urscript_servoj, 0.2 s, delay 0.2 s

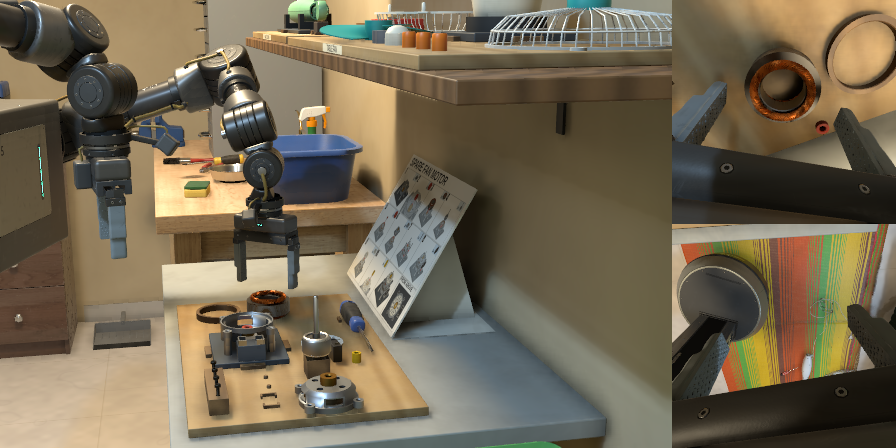R joints 147 37 -125 126 -66 37 -37, 412 -271 255, 0 0 -100, 50 -87 0, 110. L joints 111 15 -116 97 -67 17 -118, 535 135 86, 0 0 -100, -95 32 0, 100. Torso joints 654. Base. Camera 915 -1448 558, -15 96 -22, 99 15 -1
servoj([2.5613, 0.6423, -2.1895, 2.1956, -1.1603, 0.6413, -0.6538]) # right
rq_move(0) # right
servoj([1.9349, 0.2677, -2.0281, 1.7008, -1.1741, 0.3034, -2.0522]) # left
rq_move(24) # left
set_torso([0.654])
set_base([0.000, 0.000, 0.0000])

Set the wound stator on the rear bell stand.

servoj([2.5619, 0.6428, -2.1893, 2.1967, -1.1602, 0.6413, -0.6531]) # right
servoj([1.8636, 0.2619, -2.0535, 1.6843, -1.1399, 0.2373, -2.0598]) # left
set_base([0.000, 0.000, -0.0004])
